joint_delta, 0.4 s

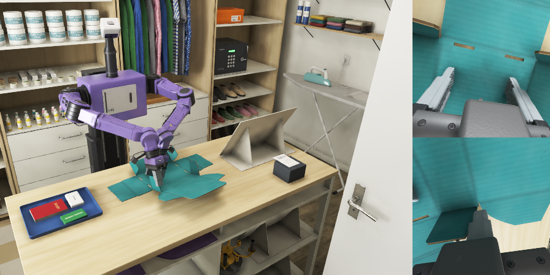R joints 100 19 64 67 -69 -70 -21, 676 -110 72, 35 0 -94, 94 1 35, 0. L joints 90 11 74 73 -58 -69 -10, 543 -57 18, 2 -30 -95, -100 -6 0, 84. Torso joints 742. Base. Camera 1767 -796 923, -68 59 -44, 64 76 4

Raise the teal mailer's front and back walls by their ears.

R556548484618502485563501 L490495496490496506495501 B500500500
